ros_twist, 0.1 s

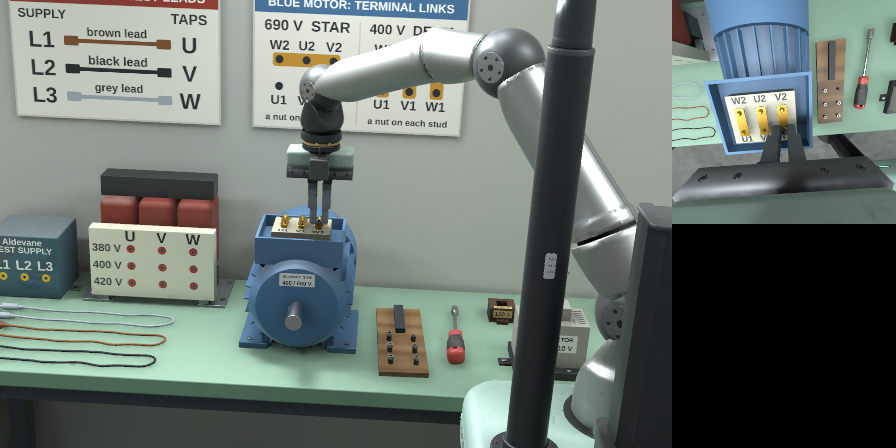R 411 459 246, 0 0 -100, 1 -100 0, 9. Camera -1182 352 800, 94 5 -34, 6 -100 4

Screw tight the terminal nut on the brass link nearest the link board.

twist: {linear: {x: 0.000, y: 0.000, z: 0.000}, angular: {x: 0.00, y: 0.00, z: -1.82}}
gripper: {position: 0.000}
